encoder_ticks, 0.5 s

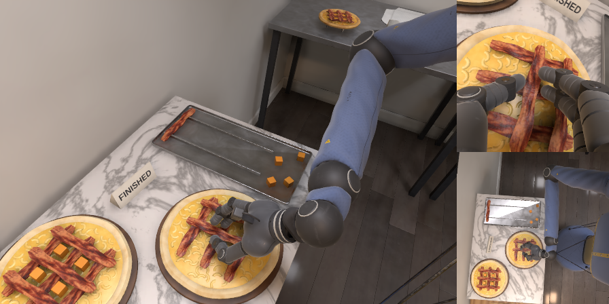R joints 49 21 -103 118 9 -94 160, 573 118 58, 68 4 -73, 32 -92 25, 20, tips 0 -22 177, 15 17 177, -15 23 179. Torso joints 917. Base. Camera 381 441 702, 35 -60 -72, -82 -56 6
2609,2285,874,3388,2147,978,3868,20,0,-22,177,15,17,177,-15,23,179,917,0,0,2048

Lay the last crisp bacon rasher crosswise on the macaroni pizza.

2585,2344,948,3427,2130,1039,3767,25,0,-25,176,15,22,178,-15,24,179,917,0,0,2048
